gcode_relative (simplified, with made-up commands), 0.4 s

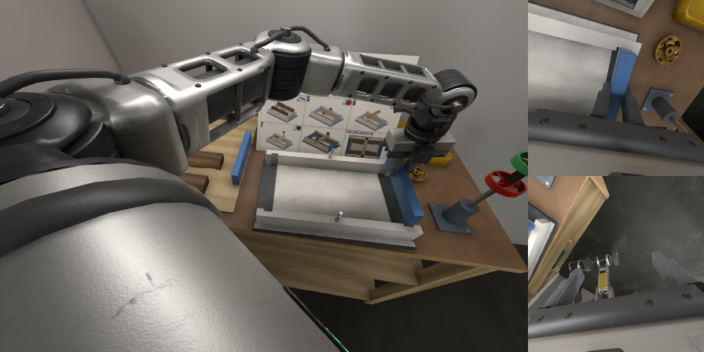R 371 -282 261, 0 0 -100, 0 -100 0, 110. L 560 43 98, 10 -10 -99, 62 -77 14, 19. Base. Head 45 52. Camera 93 53 487, 43 44 -79, 71 -70 0

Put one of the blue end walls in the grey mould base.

T2 G91 G1 X-2.0 Y-1.6 Z-4.7 A-0.5 B0.1 C-0.1 S0.0
